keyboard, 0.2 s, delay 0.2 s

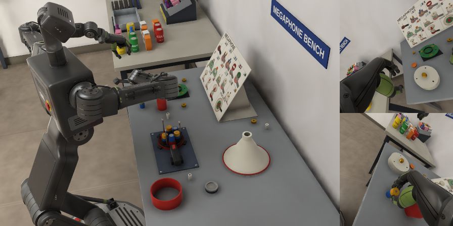R -238 1119 1648, -1 100 0, 9 0 100, 18, tips 15 30 124, 24 63 126, 6 63 125, -10 40 63, -21 39 57. L -323 961 1856, 19 98 8, -90 20 -38, 36, tips 15 -21 124, 24 -72 125, 6 -72 125, -10 -41 66, -21 -39 60. Base. Camera 1163, -5 59 80, 100 8 0

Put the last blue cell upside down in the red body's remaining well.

R> r24 x15 ring 0 0 -2 little 0 0 -1 L> x1
